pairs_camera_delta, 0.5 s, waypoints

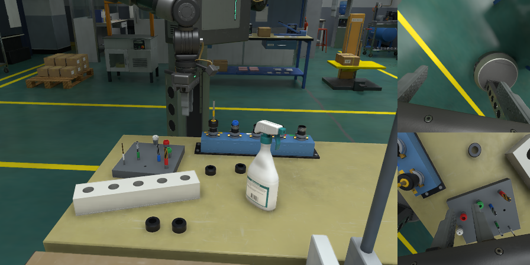R -35 -71 971, 0 92 40, -28 39 -88, 26. L 648 -542 1422, 0 92 39, -79 24 -56, 110. Base. Camera 503, 0 -92 -39

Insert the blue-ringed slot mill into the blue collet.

R: position x=-90 y=+84 z=-12 rotation rx=-0.2 ry=-16.3 rz=-7.2 | L: position x=+0 y=+0 z=+0 rotation rx=+0.0 ry=+0.1 rz=+0.0 | base forward=+0 left=+0 turn_left=+0.0
